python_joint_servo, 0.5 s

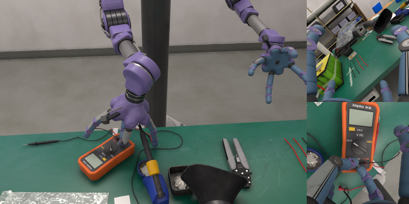R joints 39 -3 58 26 -124 -127, 687 -303 58, -5 -27 -96, -98 17 0, 2, tips 0 -10 177, 115 0 177, -4 12 176, -115 0 177. L joints -14 31 98 132 -27 7, 626 316 156, 89 -46 -7, -45 -88 13, 195, tips 0 110 179, 110 0 179, 0 -110 179, -110 0 179. Camera 1329 -363 723, -76 20 -62, 25 97 0
right.servo_j([0.687, -0.045, 1.005, 0.445, -2.170, -2.225])
right.gripper.move(0.002)
right.move_thumb(0.000, -0.010, 0.177)
right.move_index(0.115, 0.000, 0.177)
right.move_middle(-0.004, 0.012, 0.176)
right.move_ring(-0.115, 0.000, 0.177)
left.servo_j([-0.236, 0.542, 1.713, 2.307, -0.469, 0.123])
left.gripper.move(0.195)
left.move_thumb(0.000, 0.110, 0.179)
left.move_index(0.110, 0.000, 0.179)
left.move_middle(0.000, -0.110, 0.179)
left.move_ring(-0.110, 0.000, 0.179)

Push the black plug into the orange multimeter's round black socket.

right.servo_j([0.640, 0.063, 1.090, 0.768, -2.153, -2.254])
right.gripper.move(0.000)
right.move_thumb(0.000, 0.021, 0.152)
right.move_index(0.116, 0.000, 0.177)
right.move_middle(0.001, -0.031, 0.138)
